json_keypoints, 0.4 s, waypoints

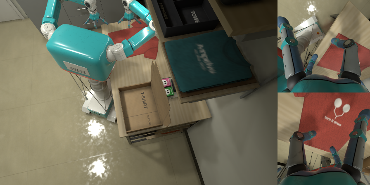R 437 -204 175, -1 0 -100, -96 -29 1, 55, tips 0 -34 123, 94 0 110, 0 34 123, -94 0 110. L 350 66 163, 0 0 -100, 95 31 0, 55, tips 0 34 123, 94 0 110, 0 -34 123, -94 0 110. Base. Camera -570 -633 1226, 37 13 -92, 33 -95 0
{"right": {"points": [437.8, -204.1, 294.9, 472.6, -193.5, 174.6, 400.9, -215.0, 175.3], "thumb": [0.0, -34.1, 123.2], "index": [94.2, 0.0, 110.4], "middle": [0.0, 34.2, 122.9], "ring": [-94.1, 0.0, 110.4]}, "left": {"points": [349.9, 65.2, 283.2, 385.3, 77.0, 163.2, 314.0, 54.2, 163.3], "thumb": [0.0, 34.4, 123.2], "index": [94.1, 0.0, 110.4], "middle": [0.0, -33.8, 123.0], "ring": [-94.1, 0.0, 110.5]}, "base": [0.0, 0.0, 0.000]}

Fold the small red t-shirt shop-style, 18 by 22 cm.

{"right": {"points": [549.0, -301.5, 224.2, 581.3, -284.1, 103.9, 515.3, -319.8, 104.5], "thumb": [0.0, -33.8, 123.4], "index": [97.3, 0.0, 107.3], "middle": [0.0, 33.8, 123.2], "ring": [-97.2, 0.0, 107.3]}, "left": {"points": [362.4, -16.0, 212.5, 394.6, 3.8, 92.5, 329.5, -34.4, 92.5], "thumb": [0.0, 34.7, 123.3], "index": [97.2, 0.0, 107.3], "middle": [0.0, -34.1, 123.0], "ring": [-97.2, 0.0, 107.4]}, "base": [0.1, 0.0, 0.000]}
